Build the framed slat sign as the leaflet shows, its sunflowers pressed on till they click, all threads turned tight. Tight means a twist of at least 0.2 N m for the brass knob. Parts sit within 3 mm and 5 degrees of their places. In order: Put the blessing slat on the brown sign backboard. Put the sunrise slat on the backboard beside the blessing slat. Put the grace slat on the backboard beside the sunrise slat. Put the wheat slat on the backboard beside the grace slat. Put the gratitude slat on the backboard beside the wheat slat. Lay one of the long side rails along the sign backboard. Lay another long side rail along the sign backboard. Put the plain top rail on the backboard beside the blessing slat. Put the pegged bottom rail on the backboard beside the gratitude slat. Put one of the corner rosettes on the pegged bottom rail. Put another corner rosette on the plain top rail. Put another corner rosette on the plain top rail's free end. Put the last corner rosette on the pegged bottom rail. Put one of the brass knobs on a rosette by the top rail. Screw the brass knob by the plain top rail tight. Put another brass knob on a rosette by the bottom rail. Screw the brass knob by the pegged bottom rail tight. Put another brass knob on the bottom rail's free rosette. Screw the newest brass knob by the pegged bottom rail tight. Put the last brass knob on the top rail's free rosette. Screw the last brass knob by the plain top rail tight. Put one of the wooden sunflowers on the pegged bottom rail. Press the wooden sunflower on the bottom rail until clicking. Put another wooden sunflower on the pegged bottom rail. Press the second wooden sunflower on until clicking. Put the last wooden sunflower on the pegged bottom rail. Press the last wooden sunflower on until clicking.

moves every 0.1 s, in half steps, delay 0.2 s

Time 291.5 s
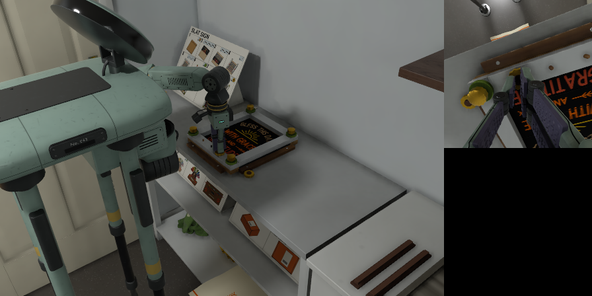C533 R489694551500600500474500597007e408650588

hold
R500502500500496500500
R500484500500490500536
R500468500500478500500e492468486
R500456500500466500500e489456480
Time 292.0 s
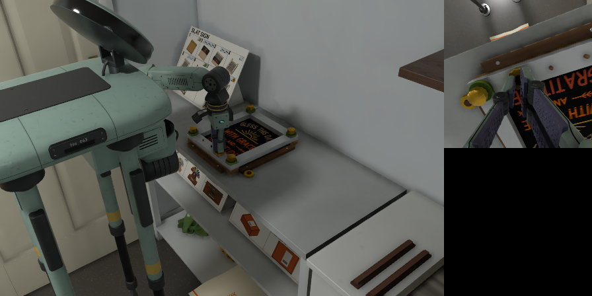C533 R489694551500600500472500596007e408649588

R504456502500460500500e492452477
R506458503500460500500e494456479
R508460503500462500500e502466484
R511462503500462500500e516484499
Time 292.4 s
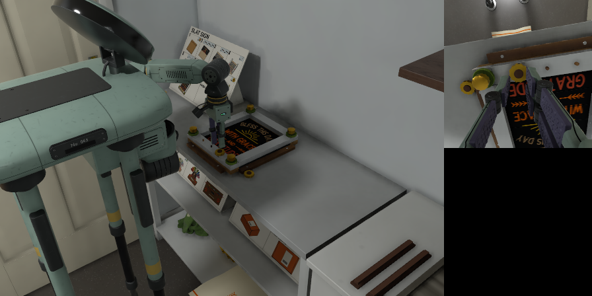C533 R489686551500600500451500587032e407640583

R520466506500460500500e527494508
R528472509500460500500e535498514
R534484507500460500500e535488508
R538494503500462500500e536490510
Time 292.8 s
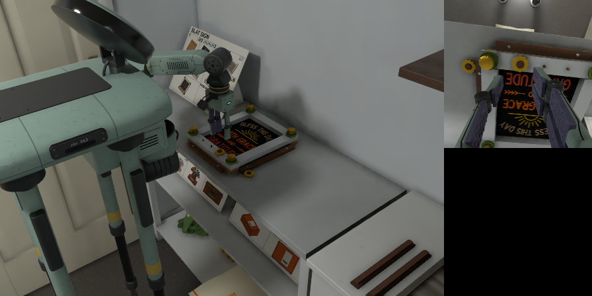C533 R492678553500600500428500570043e411637584

R537500493500462500500e542492510
R535500481500462500500e539486504
R531500474501460499500e539488504
R525500468501460499500e539490504
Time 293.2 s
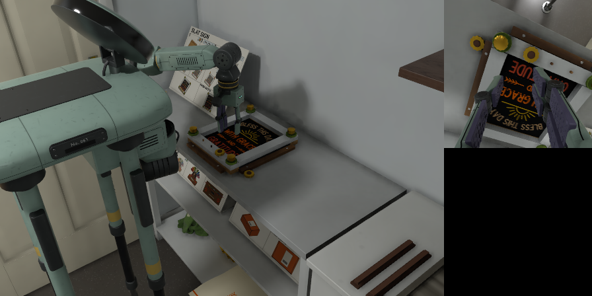C533 R500677552499600500412500548043e420635586

R522502465500462500500e541498508
R520500462500462500500e541496506
R518500461499460499500e542502507
R517502462499460499500e546512511
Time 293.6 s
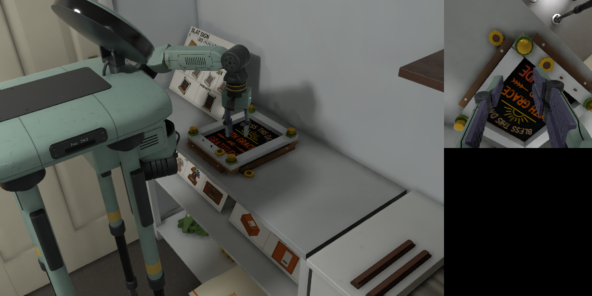C533 R505677546499600500402499521043e428633587

R517508462500462500500e544510511
R517512465500462500500e544508506
R515518467500460500500e539506504
R511524471500460500500e537512507
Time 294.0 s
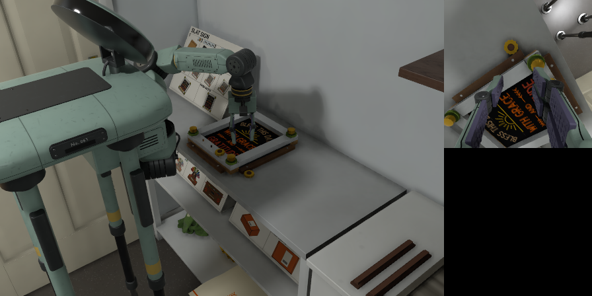C533 R509678538500600500400500493043e438634589

R509530475500460500500e532516508
R509534480499462499500e521510505
R506538486499462499500e520522509
R505540490500462500500e514520509
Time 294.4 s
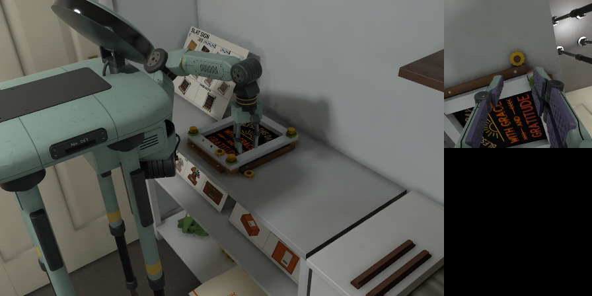C533 R511683532499600500406499465043e444636590

R502542493500462500500e507512504
R500536497500464500500e501510504
R500522500500476500500e503512506
hold
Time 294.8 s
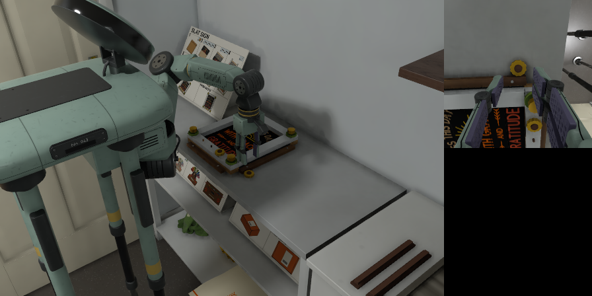C533 R512691530499600500419499441043e446639591

hold
hold
R500518500
R500538500
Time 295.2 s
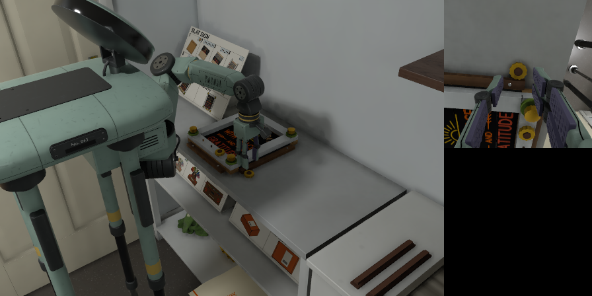C533 R512693530499600500424499435043e447640592

R499550499
R499548499
R500538500500500497500
R500526500
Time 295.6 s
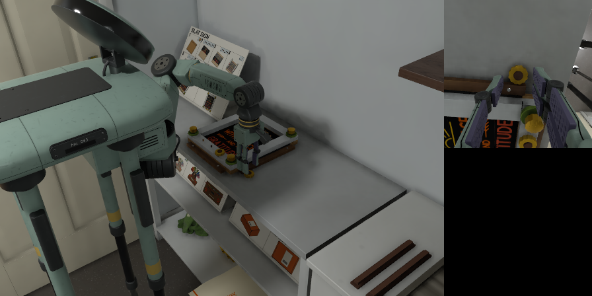C533 R512701530499600500424499435043e447643593

R500512500
hold
hold
R500500500500500500484
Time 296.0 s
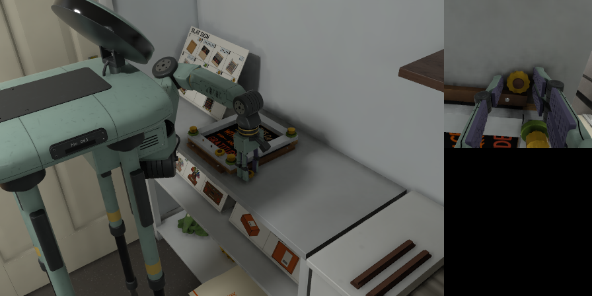C533 R512705530500600500424500435043e447645593

hold
hold
hold
hold
R500500500500500500493
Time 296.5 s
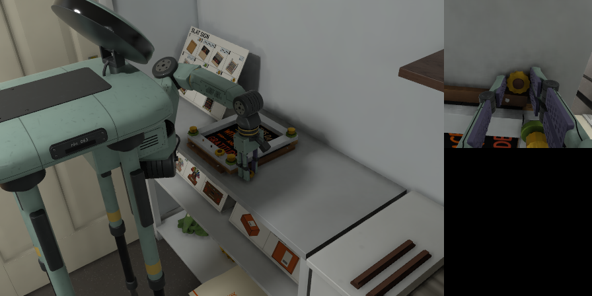C533 R512705530500600500424500435031e447645593

hold
hold
hold
hold
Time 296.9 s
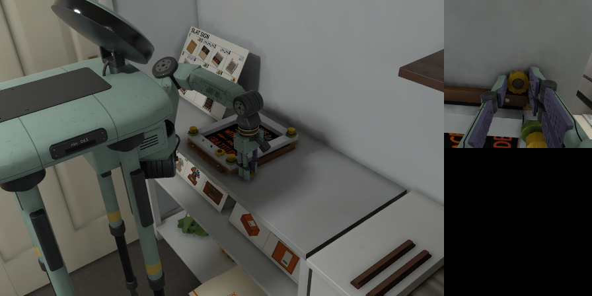C533 R512705530500600500424500435030e447645593

R500478500
R500454503500496500500
R495428513500488500500
R491420528500482500500
R483430555500480500500
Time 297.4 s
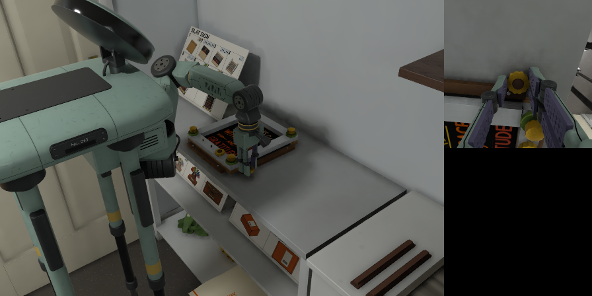C533 R512697531501600500426501433030e445642592

R475454578500478503500
R465480591500478503500
R452492592500478500500
R434500579501478499500
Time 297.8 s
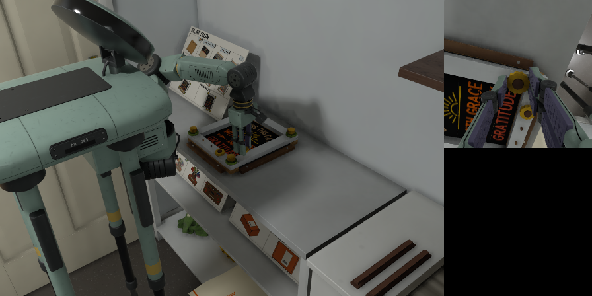C533 R507687545500600499437500422030e431642592

R417502564501478501500e387526479
R411508548501480501500e378502458
R413516535501480501500e383504451
R434528523501484501500e415514462
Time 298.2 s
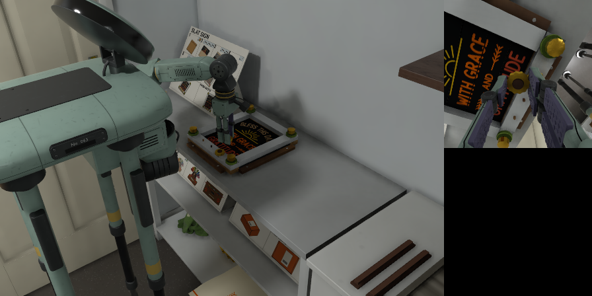C533 R491687559501600499449500414030e407647587

R459536514500488503500e451522480
R483526508500492503500
R496510501
hold
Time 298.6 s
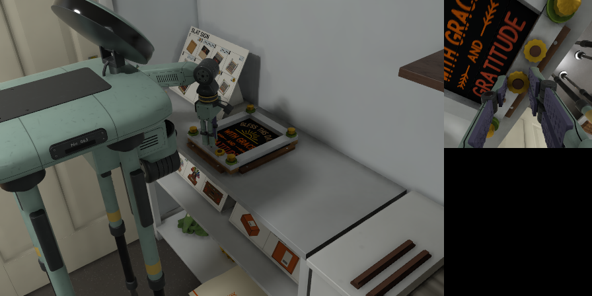C533 R481693562500600500457500410030e395651581

R500500500
hold
R500506500
R500514500
R500518500
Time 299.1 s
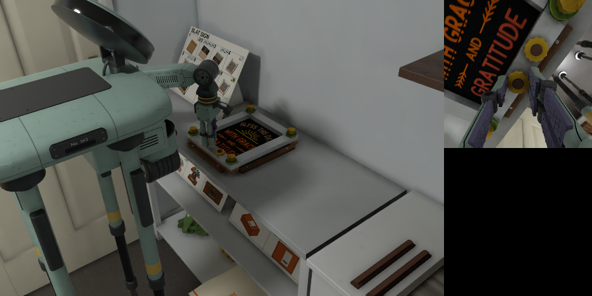C533 R481693562500600500458500409030e395651581

R500514500
R500510500
hold
hold
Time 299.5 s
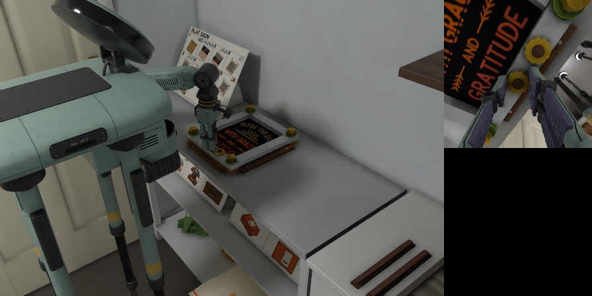C533 R481696562500600500458500409030e395652582

R500500500500500500510
R500500500500500500507
hold
hold
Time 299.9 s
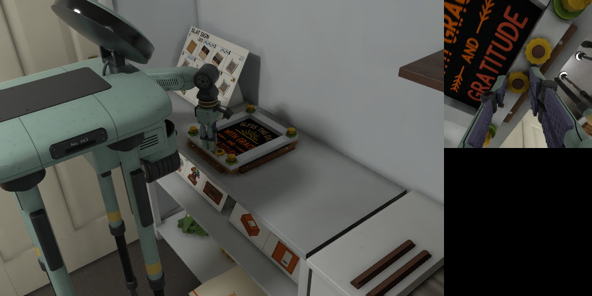C533 R481696562500600500458500409037e395652582

R500498500
R500488500
R499478501
R499480501
hold
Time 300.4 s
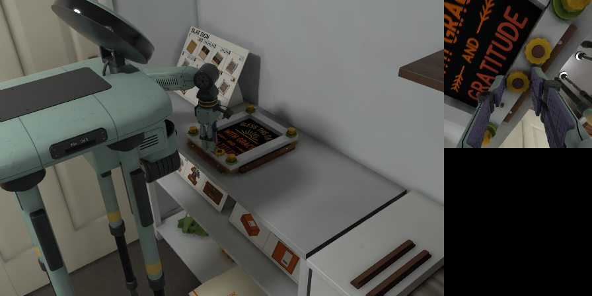C533 R481695562500600500458500409038e395651581

hold
R500502500500500500471
hold
hold
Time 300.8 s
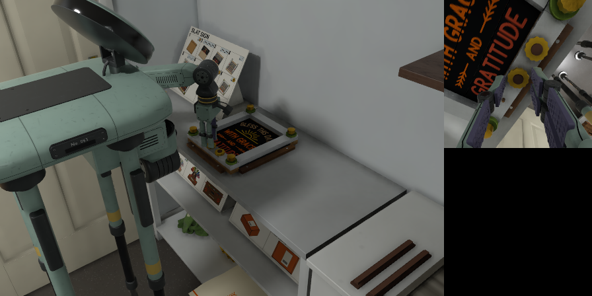C533 R481693562500600500458500409038e395651581

hold
hold
hold
hold
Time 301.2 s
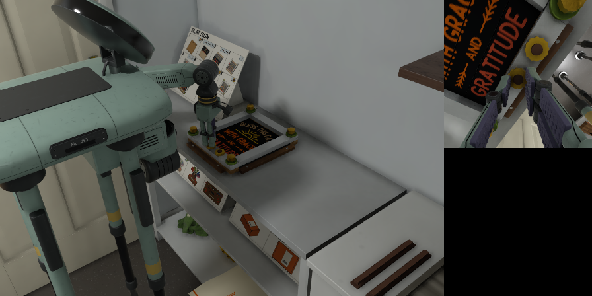C533 R481693562500600500458500409013e395651581

hold
hold
R500504500
R500510500
R500514500
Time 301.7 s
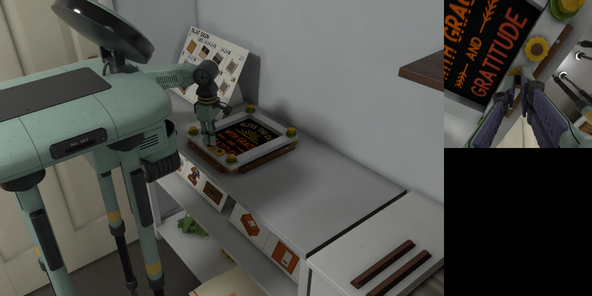C533 R481693562500600500458500409007e395651581

R500514500
R500518500
R500522500
hold
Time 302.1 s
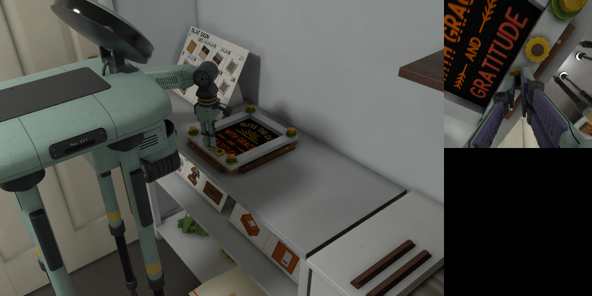C533 R481694562501600501458501409007e395651581

hold
R501502504499502501500
R505484517499504501535
R517478550500510503500e513478499
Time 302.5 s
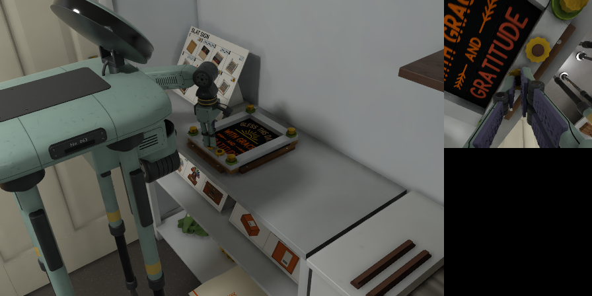C533 R481694562500600500458500409008e395652582

R527480584501516504500e518466499
R526492604504518504500e524482508
R520498615504520504500e521506516
R503502615503520503500e507500504
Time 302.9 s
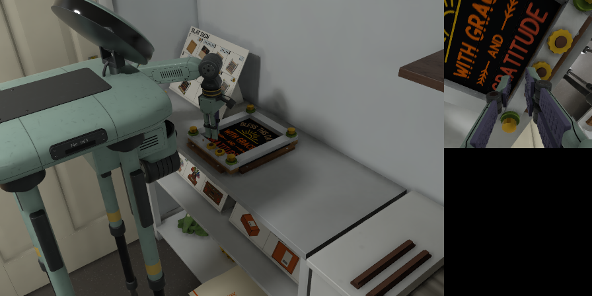C533 R485691577498600501449499414030e398648582

R488502616503520503500e495486491
R471500612506518503500
R461500611506520503500
R454502606506520503500e485512495
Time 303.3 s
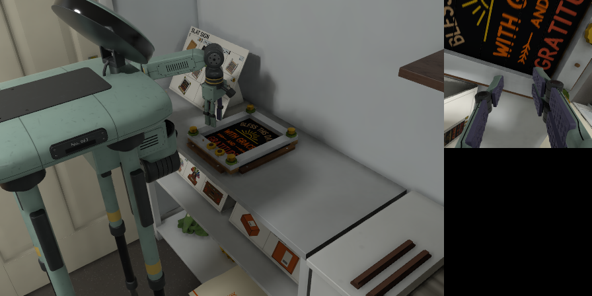C533 R483691601496600502438499422042e399647582

R449502606506520503500e483486485
R444500604506520503500e485482484
R440498606506520503500
R437500603506520503500
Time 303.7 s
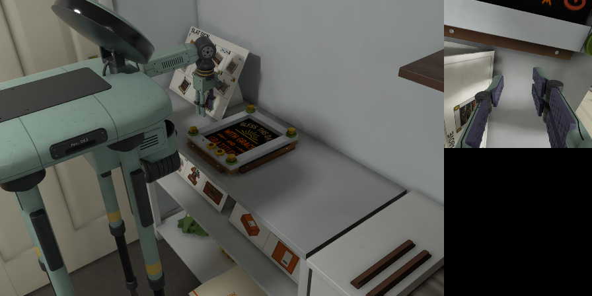C533 R473691622494600505428499431042e396647581

R436500601506520503500
R435500597507520502500
R433502596507520502500
R430502598507520504500
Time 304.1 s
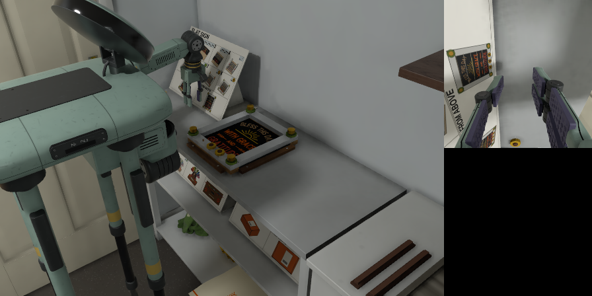C533 R459691642493599509419500442042e395650581

R433500595507518504500
R430500598506520503500
R430502595507520502500
R433502596507520502500
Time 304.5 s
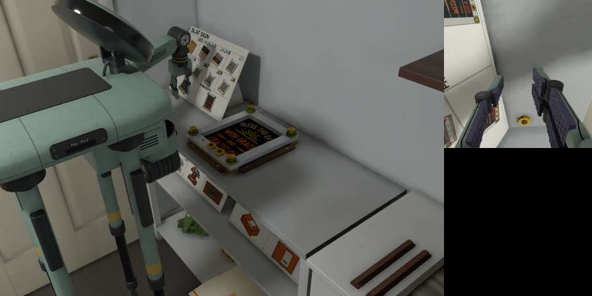C533 R445692661493599513411500453042e397652583

R432504597507520502500
R439508590506518503500
R444514580506516503500
R457524565507514502500
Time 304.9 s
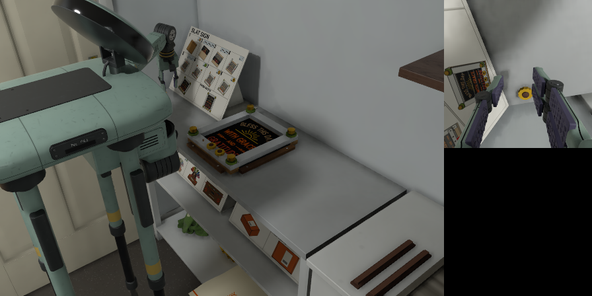C533 R430693680494598516406500466042e404654588

R466532548507512502500
R484522526
R494508511
R500500503
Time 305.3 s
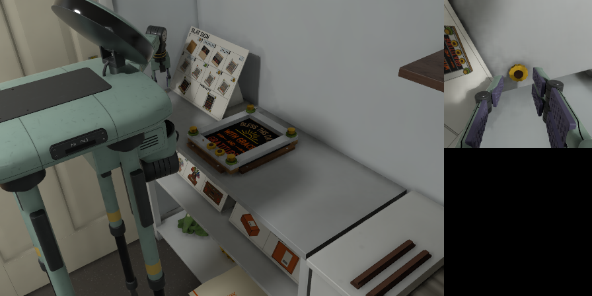C533 R423698690495598519404500474042e411657591

hold
R500504500
R501518501
R503534503
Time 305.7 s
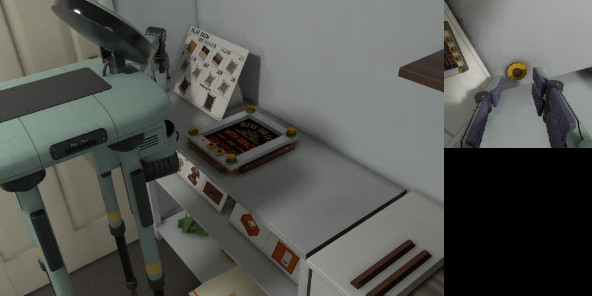C533 R423698690495598520404500474042e411657591

R501536501
R503528500
R501514499
R500504500
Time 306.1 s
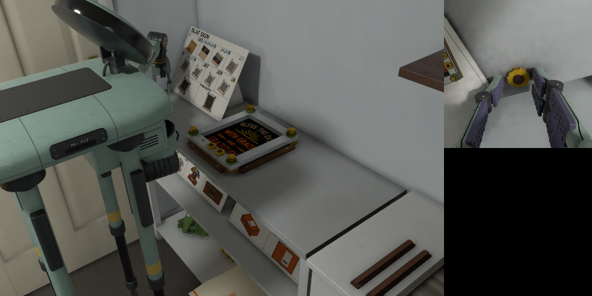C533 R423704691494598520404500474042e409660591

hold
R500502500500500500485
hold
hold
R501502501
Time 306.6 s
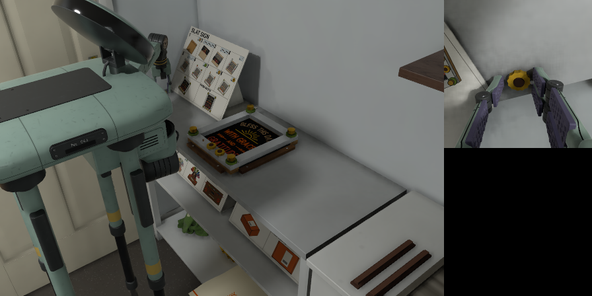C533 R423705691494598520404500474038e409660591

hold
R501502501499500499493
hold
hold
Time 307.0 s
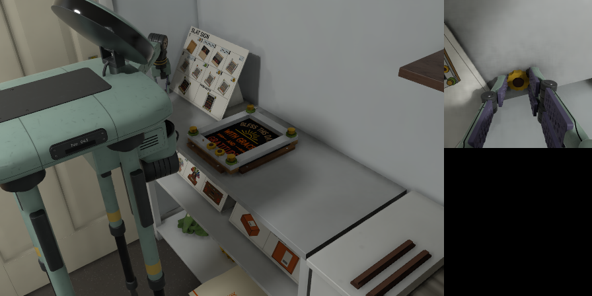C533 R423705691494598520404500474031e409660591

hold
hold
R501478499500502500500
R502454496500504500500
R506426483501506499500
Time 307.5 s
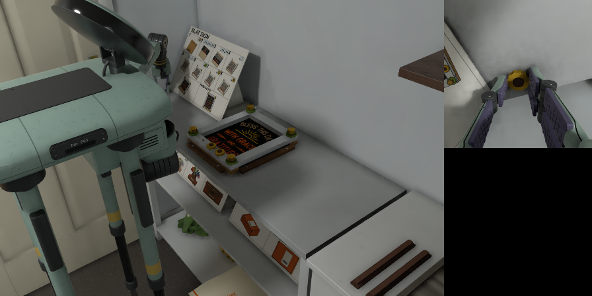C533 R424704691495598519403500474031e410660591

R514418465500508500500
R523422440500512500500
R531444419500512500500
R536468404499512499500
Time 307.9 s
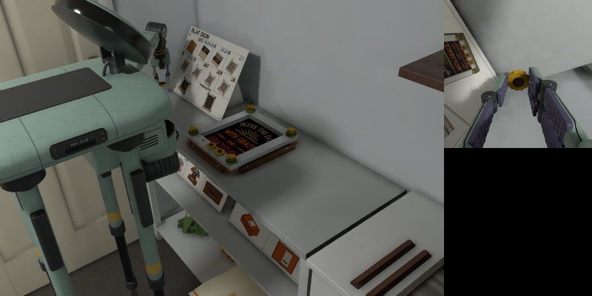C533 R427688684496598521402500480031e405652587

R537484399497512500500
R540496397496512498500
R540500397496512498500
R543500394496512498500
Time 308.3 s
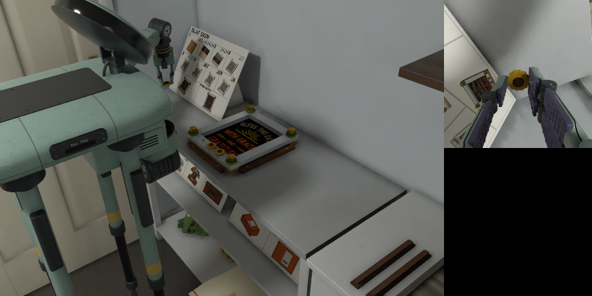C533 R435683664497598522401500488031e390649577

R541500398497512500500
R542502395497512500500
R540502397497512500500
R541500398499512499500
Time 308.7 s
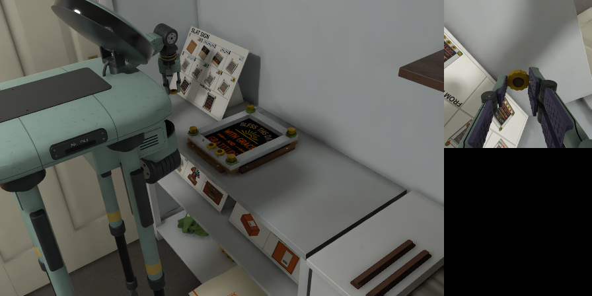C533 R444683643499598521400499497031e382648569

R542500395497512500500
R542500395496512498500
R540502397496512498500
R542502395499512499500
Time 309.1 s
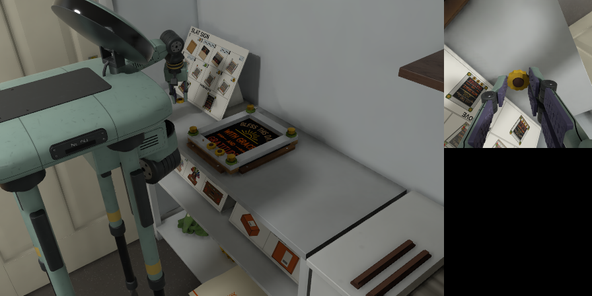C533 R452683622500598521400499505031e377647564

R542500395497512500500
R542500395497512500500
R541502398497512500500
R541504398499510499500
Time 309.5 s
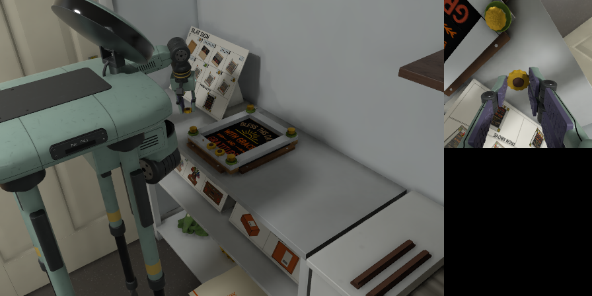C533 R461683601502598521401499513031e376645562

R541508398499510499500
R538516406497512500500
R534524419497510500500
R525536439497508500500
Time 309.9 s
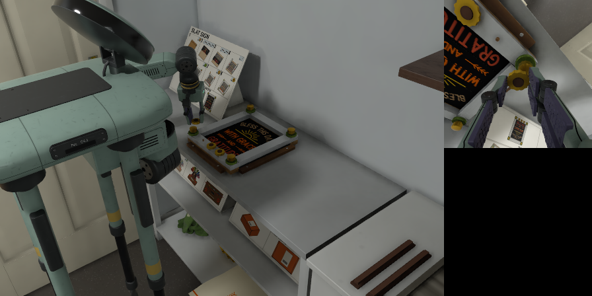C533 R469685581504598521402499521031e379642563

R517542462499508499500e507504510
R508530482
R503510494499502499500
hold
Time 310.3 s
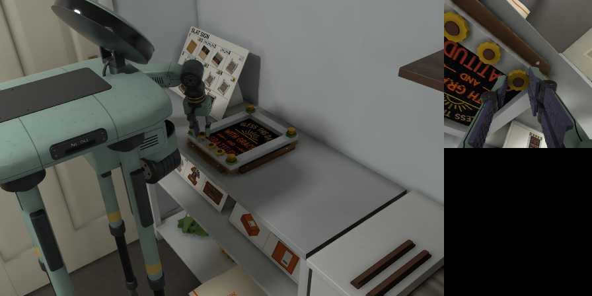C533 R473692572505598520403499526031e381642565

hold
R501506501
R501514501
R500518500
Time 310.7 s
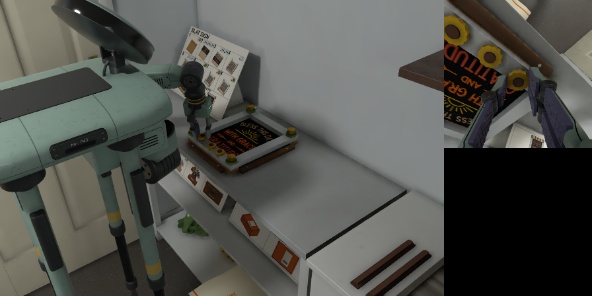C533 R474692572505598520403500526031e381642565

R500516500
hold
hold
hold
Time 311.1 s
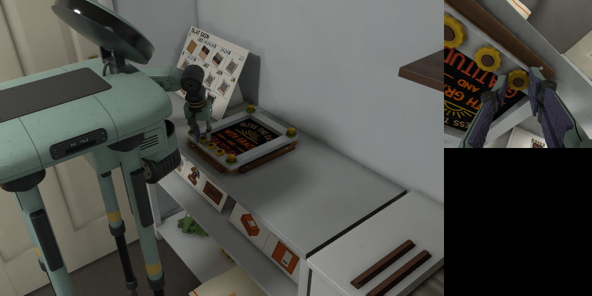C533 R474695572505598520403500526031e381643566

R500500500500500500510
R500500500500500500507
hold
hold
R500496500496500501500
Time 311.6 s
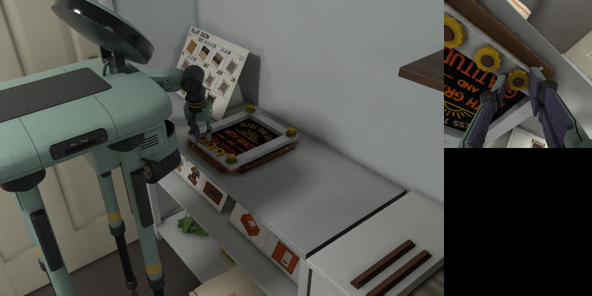C533 R474695572505598520403500526038e381643566

R500490500487500504500
R501488501477500505500
R501490504470500509500
R503494506474500508500
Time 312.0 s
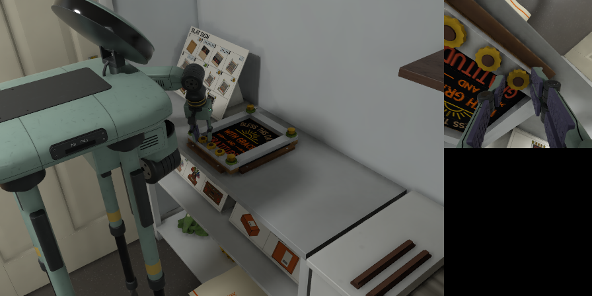C533 R474694572504599514403500526038e382644567

hold
hold
hold
R500500500500500500471
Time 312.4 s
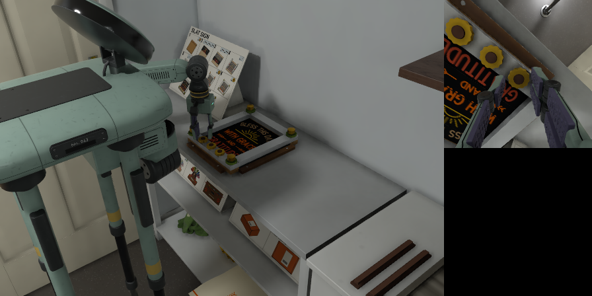C533 R474693573500600500403500526038e384644570

hold
hold
hold
hold
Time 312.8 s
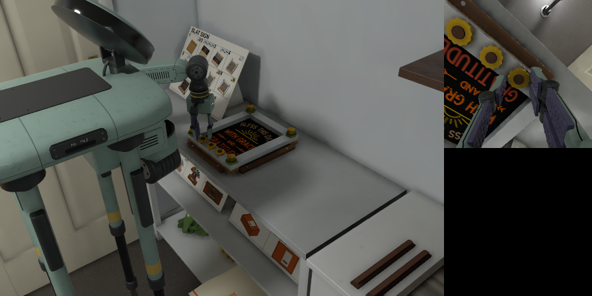C533 R474693573500600500403500526028e384644570

hold
hold
hold
R500502500
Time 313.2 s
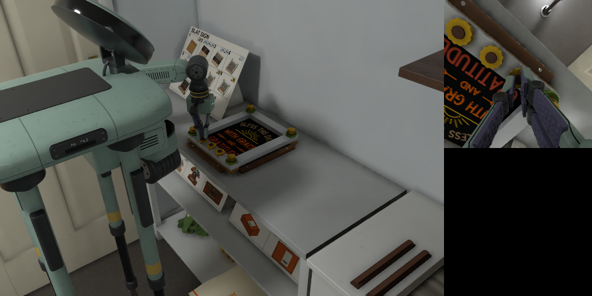C533 R474693573500600500403500526008e384644570

R500506500
R500512500
R500514500
R500516500
R500520500
